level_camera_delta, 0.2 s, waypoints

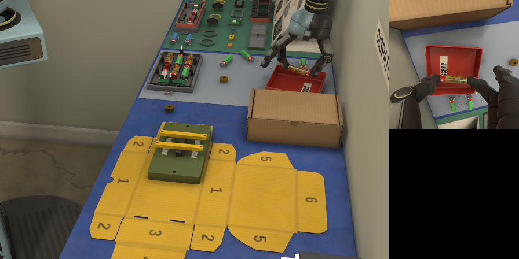R 300 708 1356, -11 99 4, -93 -12 35, 59, tips 0 -44 176, 30 96 176, 0 39 178, -30 94 177. Base. Camera 1610, 0 57 82, 100 0 0

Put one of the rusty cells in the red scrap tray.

R500500500500500499485t500513497i500500500m500482496r500500500 B500500500
